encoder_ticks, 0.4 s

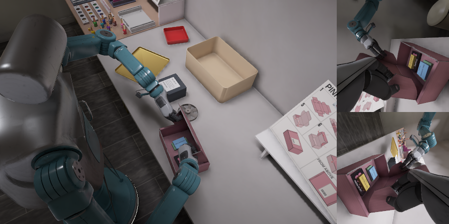R joints 20 43 -15 117 70 -61 -73, 486 -200 160, 61 8 -79, -2 100 9, 0, tips 16 43 122, 22 57 124, 4 55 123. L joints 71 35 -83 110 47 -37 -24, 497 1 159, 60 -14 -79, 11 99 -9, 0, tips 16 -43 122, 20 -56 124, 4 -55 123. Torso joints 303. Base. Camera 229 -534 1030, 22 53 -81, 93 -38 1
2279,2532,1880,3384,2845,1351,1220,0,16,43,122,22,57,124,4,55,123,2851,2447,1103,3305,2581,1625,1775,0,16,-43,122,20,-56,124,4,-55,123,303,0,0,2048

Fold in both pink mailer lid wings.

2098,2534,1908,3414,2810,1555,1031,0,17,58,115,20,44,119,4,52,122,2662,2465,1151,3360,2227,1648,1840,0,18,-57,115,20,-44,120,4,-52,122,303,0,0,2048
